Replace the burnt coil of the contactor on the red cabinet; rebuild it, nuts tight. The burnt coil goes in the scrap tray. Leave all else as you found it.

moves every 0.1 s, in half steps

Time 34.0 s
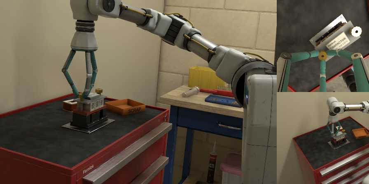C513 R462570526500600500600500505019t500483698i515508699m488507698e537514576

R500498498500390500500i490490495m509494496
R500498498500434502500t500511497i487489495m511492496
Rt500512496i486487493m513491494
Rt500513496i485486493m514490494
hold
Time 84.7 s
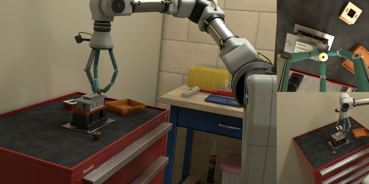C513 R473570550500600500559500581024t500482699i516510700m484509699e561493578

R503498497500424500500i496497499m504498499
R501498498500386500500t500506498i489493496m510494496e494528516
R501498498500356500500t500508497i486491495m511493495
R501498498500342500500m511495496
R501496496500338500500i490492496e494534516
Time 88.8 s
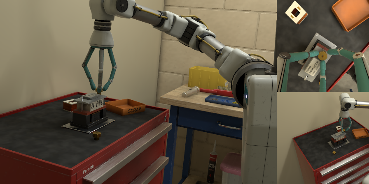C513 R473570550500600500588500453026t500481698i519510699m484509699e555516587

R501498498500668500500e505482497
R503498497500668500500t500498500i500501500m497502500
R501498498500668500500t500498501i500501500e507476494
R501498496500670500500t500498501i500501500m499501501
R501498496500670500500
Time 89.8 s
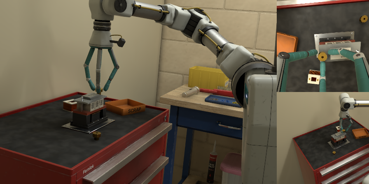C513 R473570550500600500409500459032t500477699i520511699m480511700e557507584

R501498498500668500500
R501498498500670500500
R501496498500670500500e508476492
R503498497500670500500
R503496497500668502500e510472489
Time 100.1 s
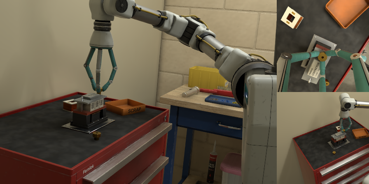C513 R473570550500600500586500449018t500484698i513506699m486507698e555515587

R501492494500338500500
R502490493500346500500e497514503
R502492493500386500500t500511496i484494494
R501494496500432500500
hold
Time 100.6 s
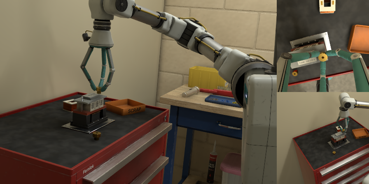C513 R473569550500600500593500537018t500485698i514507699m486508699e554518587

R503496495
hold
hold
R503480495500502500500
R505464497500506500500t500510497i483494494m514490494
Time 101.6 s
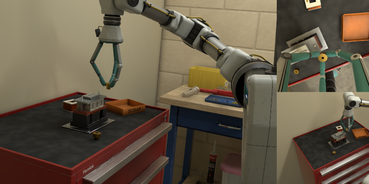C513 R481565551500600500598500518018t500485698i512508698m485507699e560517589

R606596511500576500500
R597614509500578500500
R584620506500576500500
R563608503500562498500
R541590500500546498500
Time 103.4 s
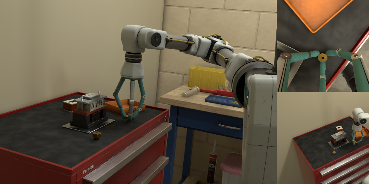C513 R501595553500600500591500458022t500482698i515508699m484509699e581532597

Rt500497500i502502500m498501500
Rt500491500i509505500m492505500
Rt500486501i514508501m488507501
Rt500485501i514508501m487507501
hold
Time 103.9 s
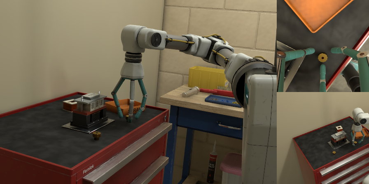C513 R501595553500600500591500458054t500466699i529516700m471516699e581532597

Rm496502500
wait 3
R501492498
R501482498
R499460496e501482498
R497434495
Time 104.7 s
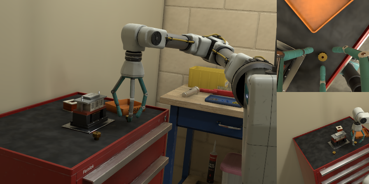C513 R501593553500600500591500458059t500464699i531518700m469518699e581531597

R487408489
R471390480
R449384469
R428386460e418436466
R414398449e405432457
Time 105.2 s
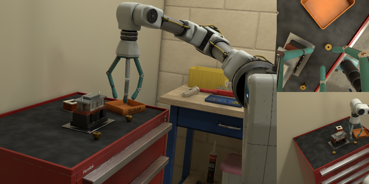C513 R494574550500600500591500458059t500464699i531518700m469518699e572522594

R399414442
R395438439500502500500
R393470440
R409506448
R435538462
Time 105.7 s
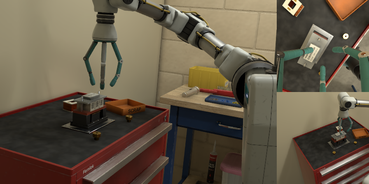C513 R475564540501600500591499458059t500464699i531518700m469518699e552512584

R463554476e471516491
R485554489
R495538495
R499522496
hold
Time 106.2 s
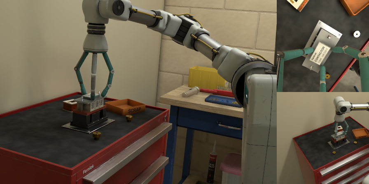C513 R470573537500600500590500457059t500464699i531518700m469518699e548514583

hold
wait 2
Ri501501500
Rt500505500i495497500m505498500
Rt500511500i490495500m510495500
Rt500512500i489494500m510494500
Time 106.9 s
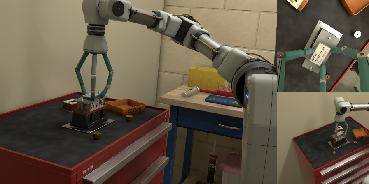C513 R470573537500600500590500457047t500468700i525515700m475515699e548515583

Rt500498500i489494500m510494500
Rt500502500i499499500m501498500
Rt500508498i495496498m505496498
Rt500516497i492494497m507494497
Rt500518495i488491495m511491495
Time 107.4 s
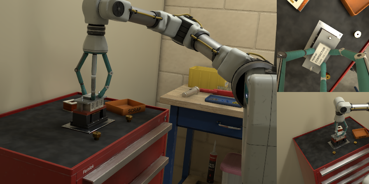C513 R470573537500600500590500457040t500469700i520514699m480514699e548515583

R503496497t500516496i489490496m510490496
R503490497t500514497i493490497
R503480497t500514497i495489498m507489498
R503468497m506489498
R503462495
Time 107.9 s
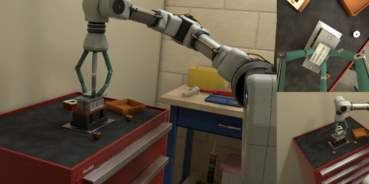C513 R470571537500600500590500457036t500469699i517512698m483513699e548514583

R503462495i496489497m504489497
R501468496
hold
R501486498i497488497m503489497
hold
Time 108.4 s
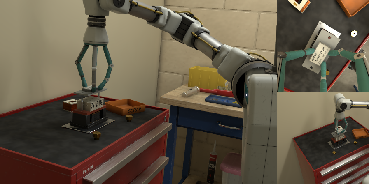C513 R470566537500600500590500457036t500468700i518512698m483512698e548512582

Ri498488498m502488498
hold
hold
R497480486
R489464470
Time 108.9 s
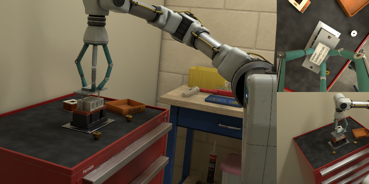C513 R470565536500600500590500457037t500468700i518511698m482511698e547512581

R472452437e457468459
R458456403e440460440
R447474377e425466428
R443498366e417478421
R443528368e418496425
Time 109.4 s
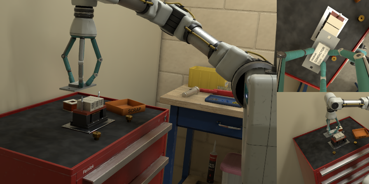C513 R462560520500600500591500457037t500468700i518511698m482511698e536505570

R445556375e421512431
R453586392e431528445
R462608411e441542459
R474626434e453554476
R483632455e462562489
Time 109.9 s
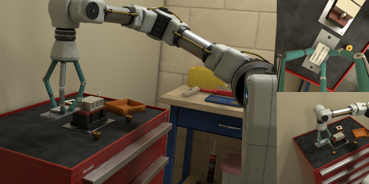C513 R452578499501600500590500457037t500468700i518511698m482511698e523510559

R491620473e478556501
R496598484
R500568492
R501542496
R503524497
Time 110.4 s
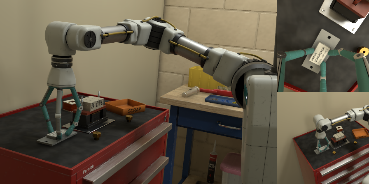C513 R451595497500600500591500457037t500468700i518511698m482511698e519518559

Rt500517496i499489498
hold
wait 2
R501498498t500508498i499495499m501494499
R501494498t500499500i500499500m500499500
Ri501500500m499500500
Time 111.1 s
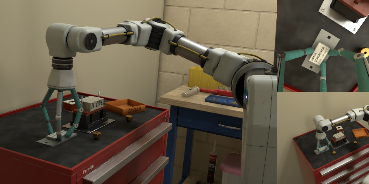C513 R451595497500600500590500457038t500466699i518512698m482512698e519519559

R501492498t500499500i502501500m498501500
R501484498t500499500i503501500m497501500
R502472500t500498500i503501500m497501500
R505446505t500492500i512506501m488506501
R511422518t500487500i516509501m484509501e521466509
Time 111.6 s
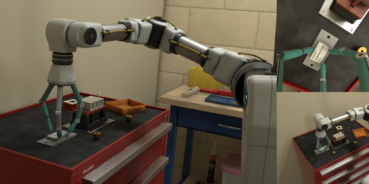C513 R451592497500600500590500457048t500462700i523514699m477514699e519517559

R524404541t500484500i519511501m481511501
R536400565i514508500m486507500
R548406587t500496500m492504500
R554416602t500502500e575476564
R558430613
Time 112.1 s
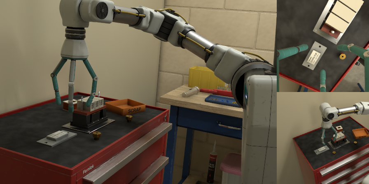C513 R457575510500600500590500457088t500448700i543525699m457525699e529511567

R562444619
R562466619
R558490613m499500500e582520567
R546522590
R534550562
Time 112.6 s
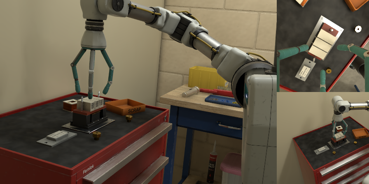C513 R469570534500600499590500457087t500450700i543526699m457525699e545512580

R520570530
R509580512
R504570501
R503554497e504522509
R503532495
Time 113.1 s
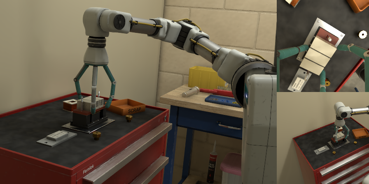C513 R471583537500600500591500457087t500450700i543526699m456525699e548519584

hold
R501504498
hold
hold
Rt500503500i498498500m503499500
Rt500508500i493495500m507496500
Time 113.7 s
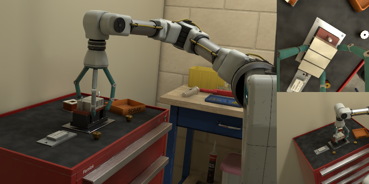C513 R471585537500600500590500457085t500451700i542525699m458524699e549519585

Rt500512500i490494500m510494500
Rt500499500i490494500m510494500
Ri490494500m510494500
Rt500502499i500499500m501499500
Rt500510499i494496499m506496499
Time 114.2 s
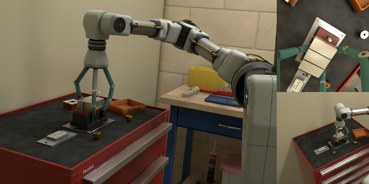C513 R471585536500600500591500457067t500451700i531518699m469518700e549519585

Rt500517498i489493497m511493497
R501496498t500519497i482489495m518489495
R501488498i485489496m515489496
R501478498t500521497i489488497m511487497
R501460498t500520497i493487497m507487497
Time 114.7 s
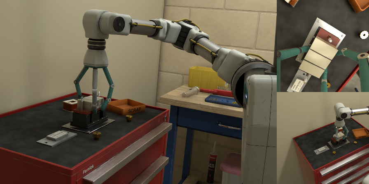C513 R471584537500600500590500457056t500455699i523518698m477518698e549519584

R501444496i494486497m506486497
R503432495
R503426495
R501430498i495486497m505486497
R501438498e502478493
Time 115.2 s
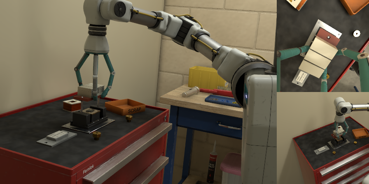C513 R471573537500600500590500457056t500454699i523518698m477518698e548515583

R501458498e501482494
Ri496485498m504485498
hold
hold
Ri497485497m503485497
Ri489490496m511490496
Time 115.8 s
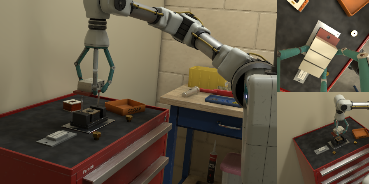C513 R471568537500600500590500457056t500454699i524517698m477517698e548512582

R501492496
R500482490
R495470481
R486460460i491488497m508487496
R475458438
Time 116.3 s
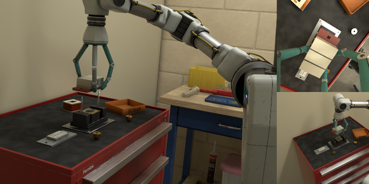C513 R470566535500600500590500457055t500455699i522518698m479519698e547511581

R466468418e447470451
R458480403i492487497m508487497
R455494398
R455506398
R457522399m507486497
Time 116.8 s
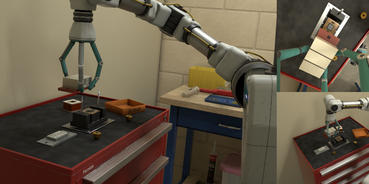C513 R461563516500600500590500457055t500455699i522518698m479518698e535506570

R458536405500500502500e439504445
R464552412e445512452
R466564420i493486497e451520458
R473578432e455532468
R479588446e461538476
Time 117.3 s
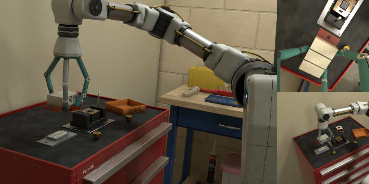C513 R454575501500600500590500457055t500455699i522518698m478518698e524508560

R484592461e470544489
R491590473e476542494
R496578484e484540502
R500560492i494486497m506485497e491530504
R503544495
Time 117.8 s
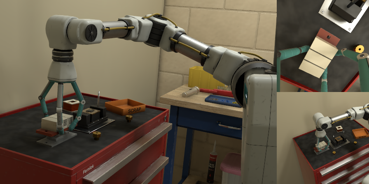C513 R452591497500600500591500458055t500454699i522518698m478518698e520515558

R503530497
hold
hold
R501498498
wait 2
R501498498t500510499i497493499m503493499
Rt500499500i500500501m500500501
Ri501500500m499500500
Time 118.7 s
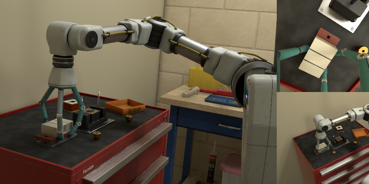C513 R452594496500600500591500458056t500453699i522518698m477518698e519517559

Rt500499500i502501500m499501500
Rt500499500m498501500
Rt500498500i503501500m497501500
Rt500491500i515505500m485505500
Rt500488500i523509501m479508501
Rt500492500i519507501m482507501
Rt500498500m490503501
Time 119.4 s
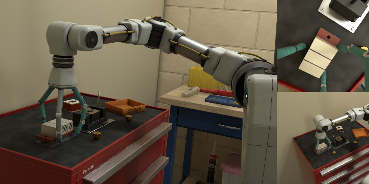C513 R452594496500600500591500458094t500441699i543527699m457526699e519517559

Rt500503500
Rt500504500
Rt500505500i501499500
hold
R501492498
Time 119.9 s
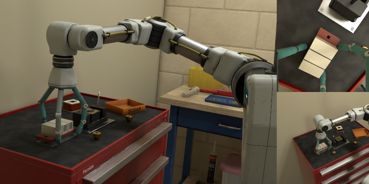C513 R452594496500600500591500458094t500446699i546527699m454527700e519517559

R501484498
R501462498
R501438498
R505418503
R512412514e520464505
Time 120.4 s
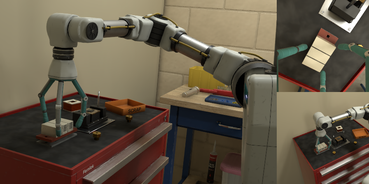C513 R452587497500600500591500457093t500447699i546526699m454527700e520515559

R522418540e534464523
R538430571e550474545
R551448599e568488568
R559464615e579500580
R561482623
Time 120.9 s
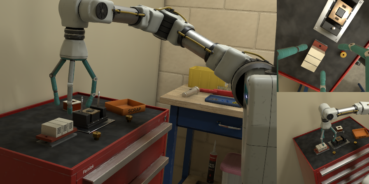C513 R458574510499600500591501458093t500447699i546526699m454527700e530510567

R563498625
R562518619
R557538608e581542571
R545558584e565544556
R530572555e542542539
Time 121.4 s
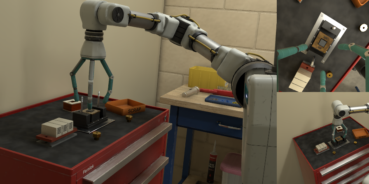C513 R469578533499600500591500458093t500447699i546526699m454527700e546516582

R515572527e522534523
R506562509
R502542500
hold
hold
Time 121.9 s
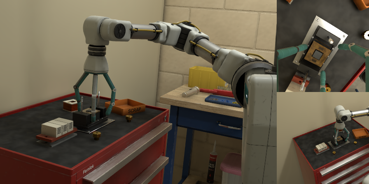C513 R471589536500600500591500458093t500447699i546526699m454527700e549520585

hold
hold
Rt500503500i497499500m502499500
Rt500509500i492496500m507496500
Rt500512500i489494500m510494500
Rt500512500i490494500m510494500
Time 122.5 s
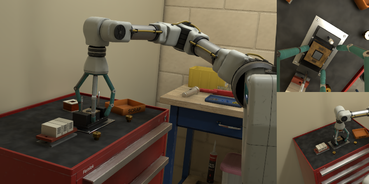C513 R471590536500600500591500458083t500452699i541524699m458524700e549521585

Rt500506500i490494500m510494500
R503498497t500498500i490494500m511494500
Ri490494500m511494500
Ri490494500m511494500
Rt500503500i499500500m501499499
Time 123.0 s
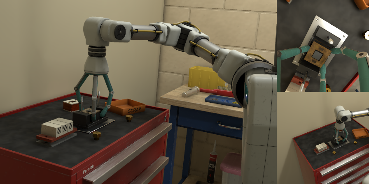C513 R471590536500600500591500458054t500454699i524514699m476514700e549521585

Rt500509499i495497499m505497498
Rt500514498i491495497m509494496
Rt500514498i489493497m511493497
R503496497t500514498
R503488497i496493498m505493498
